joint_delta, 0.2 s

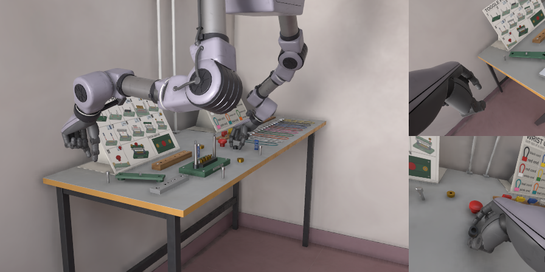R joints -5 38 50 96 -25 -35, 333 -567 15, 15 31 -94, 90 -43 0, 19, tips 15 23 125, 23 70 126, 5 43 74, -11 40 66, -27 38 59. L joints -23 22 119 31 -57 -4, 354 300 181, -4 -14 -99, -97 26 0, 15, tips 15 -25 124, 22 -67 126, 5 -44 74, -11 -40 66, -27 -38 59. Torso joints 674. Base. Camera -474 1121 496, 49 -84 -23, -87 -50 0

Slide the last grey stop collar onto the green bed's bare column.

R500500500501501499493t500505500i500495500m500500500r500500500l500500499 Lt500500500i500500500m500500500r500500500l500500500
